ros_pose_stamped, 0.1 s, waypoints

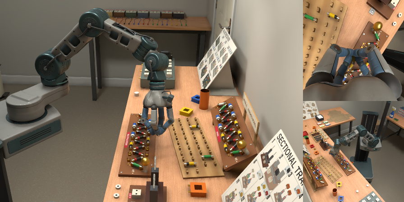R 328 -451 104, -24 -23 -94, -40 91 -12, 8, tips 0 -10 152, 8 0 151, 0 17 156, -18 0 156. Base. Camera -587 -1161 794, 70 57 -44, 64 -77 1
pose: {position: {x: 0.3280, y: -0.4506, z: 0.1038}, orientation: {x: 0.192, y: -0.966, z: 0.093, w: 0.143}}
gripper: {position: 0.0081}
thumb: {thumb_x: 0.0000, thumb_y: -0.0098, thumb_z: 0.1521}
index: {index_x: 0.0079, index_y: 0.0000, index_z: 0.1514}
middle: {middle_x: 0.0000, middle_y: 0.0173, middle_z: 0.1558}
ring: {ring_x: -0.0178, ring_y: 0.0000, ring_z: 0.1559}
base: {forward: 0.0000, left: 0.0000, turn_left: 0.000}

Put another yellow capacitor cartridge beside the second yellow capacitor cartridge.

pose: {position: {x: 0.3096, y: -0.4435, z: 0.0930}, orientation: {x: 0.100, y: -0.973, z: 0.095, w: 0.183}}
gripper: {position: 0.0000}
thumb: {thumb_x: 0.0000, thumb_y: 0.0030, thumb_z: 0.1441}
index: {index_x: -0.0134, index_y: 0.0000, index_z: 0.1358}
middle: {middle_x: 0.0000, middle_y: -0.0145, middle_z: 0.1342}
ring: {ring_x: 0.0143, ring_y: 0.0000, ring_z: 0.1342}
base: {forward: 0.0003, left: 0.0000, turn_left: 0.000}
